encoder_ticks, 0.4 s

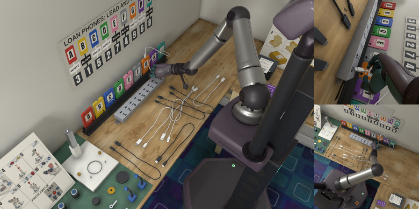R joints 39 65 30 106 -43 -39 -82, 645 -39 73, 82 -27 -50, 33 94 3, 11, tips 17 28 107, 18 66 107, 7 43 74, -10 40 66, -21 40 59. Torso joints 686. Base. Camera -175 810 1168, 45 -47 -76, -72 -69 0
2494,2786,2394,3249,1559,1599,1116,11,17,28,107,18,66,107,7,43,74,-10,40,66,-21,40,59,686,0,0,2048

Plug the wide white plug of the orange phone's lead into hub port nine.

2556,2795,2444,3174,1138,1738,1451,16,17,25,107,17,69,107,7,44,73,-10,41,66,-22,40,58,686,0,0,2048
